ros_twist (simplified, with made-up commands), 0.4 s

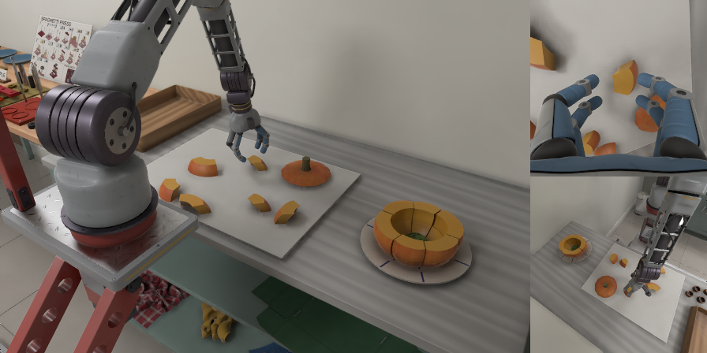R 773 109 76, 12 -6 -99, 90 -41 14, 53, tips 18 -35 147, 18 34 147, -18 35 146, -18 -34 146. Base. Camera -193 -627 751, 69 49 -54, 57 -82 -2

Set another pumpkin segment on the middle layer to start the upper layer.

twist: {linear: {x: 0.029, y: -0.017, z: -0.061}, angular: {x: 0.00, y: 0.00, z: -0.03}}
gripper: {position: 0.053}
thumb: {thumb_x: 0.000, thumb_y: 0.000, thumb_z: 0.000}
index: {index_x: 0.000, index_y: -0.002, index_z: 0.000}
middle: {middle_x: 0.000, middle_y: 0.000, middle_z: 0.000}
ring: {ring_x: 0.000, ring_y: 0.000, ring_z: 0.000}
cmd_vel: {linear: {x: 0.000, y: 0.000}, angular: {z: 0.000}}
